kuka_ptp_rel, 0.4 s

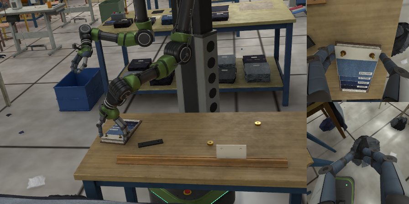R joints 44 -9 115 58 -107 43, 453 -356 1033, 67 6 -74, 9 -100 0, 24, tips 0 -21 145, 12 20 147, -12 20 147. L joints 2 14 74 35 -68 110, 593 184 891, 4 4 -100, 50 -86 -1, 106, tips 0 62 146, 12 -62 147, -12 -61 146. Torso joints 779. Base. Camera 1219 1368 1670, -53 -73 -44, -77 63 -12

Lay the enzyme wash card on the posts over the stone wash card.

R: PTP_REL {A1 0.07, A2 -0.05, A3 0.06, A4 0.03, A5 -0.05, A6 -0.04}
R: GRIP(24.1)
L: PTP_REL {A1 0.13, A2 0.32, A3 -0.77, A4 0.26, A5 -0.11, A6 -0.11}
L: GRIP(103.6)
